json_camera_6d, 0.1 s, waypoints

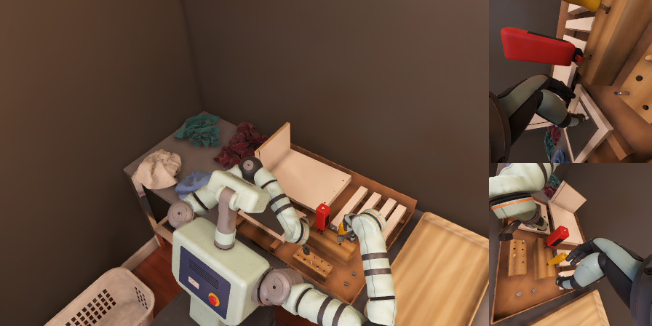R 344 233 1266, 9 72 69, -7 -69 72, 34, tips 12 16 105, 18 63 105, 3 63 105. L 204 261 1517, -27 40 87, -66 59 -47, 34, tips 13 -16 104, 18 -62 105, 3 -63 105. Base. Camera 1373, -9 -72 -69
{"right": {"position": [0.344, 0.233, 1.266], "rotation": [-0.993, 0.116, 0.013, -0.071, -0.689, 0.721], "gripper": 0.034, "thumb": [0.012, 0.016, 0.105], "index": [0.018, 0.063, 0.105], "middle": [0.003, 0.063, 0.105]}, "left": {"position": [0.204, 0.261, 1.517], "rotation": [0.706, 0.700, -0.107, -0.656, 0.588, -0.473], "gripper": 0.034, "thumb": [0.013, -0.016, 0.104], "index": [0.018, -0.062, 0.105], "middle": [0.003, -0.063, 0.105]}, "base": [0.000, 0.000, 0.000]}

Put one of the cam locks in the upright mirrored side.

{"right": {"position": [0.344, 0.233, 1.266], "rotation": [-0.993, 0.116, 0.013, -0.071, -0.689, 0.721], "gripper": 0.034, "thumb": [0.012, 0.016, 0.104], "index": [0.018, 0.064, 0.106], "middle": [0.001, 0.062, 0.105]}, "left": {"position": [0.204, 0.260, 1.517], "rotation": [0.706, 0.700, -0.107, -0.656, 0.588, -0.473], "gripper": 0.039, "thumb": [0.013, -0.009, 0.105], "index": [0.017, -0.071, 0.106], "middle": [0.003, -0.054, 0.100]}, "base": [0.000, 0.001, 0.000]}
